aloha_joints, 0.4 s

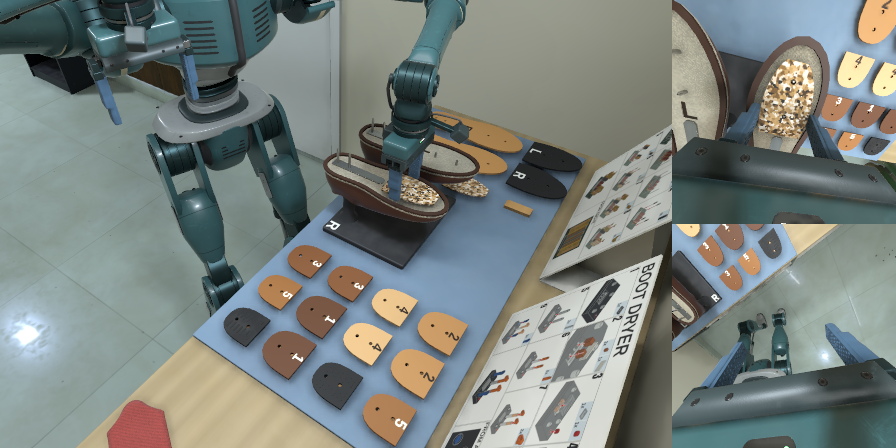R joints 125 58 -91 121 -59 105 -114, 329 -226 389, 0 0 -100, 0 -100 0, 110. L joints 97 31 -103 88 -84 81 -104, 508 138 178, 0 1 -100, 35 -94 -1, 65. Torso joints 432. Base. Camera 1035 -387 786, -59 41 -70, 57 82 0
[1.686, 0.537, -1.802, 1.533, -1.471, 1.407, -1.812, 0.59, 2.187, 1.017, -1.593, 2.104, -1.024, 1.826, -1.986, 1.00, 0.432, 0.000, 0.000, 0.000]

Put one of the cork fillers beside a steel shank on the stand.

[1.680, 0.537, -1.804, 1.531, -1.474, 1.402, -1.813, 0.55, 2.187, 1.018, -1.593, 2.104, -1.024, 1.827, -1.986, 1.00, 0.432, 0.000, 0.000, 0.000]
